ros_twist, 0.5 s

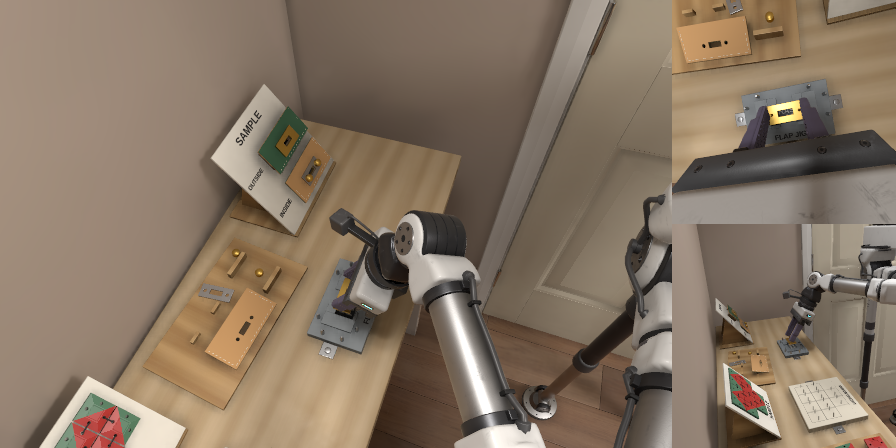R 630 13 55, 50 -8 -86, -11 -99 3, 43. Camera 520 345 715, 19 -55 -81, -97 -24 -6

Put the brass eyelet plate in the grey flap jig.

twist: {linear: {x: -0.006, y: 0.000, z: -0.010}, angular: {x: -0.01, y: 0.00, z: -0.03}}
gripper: {position: 0.038}
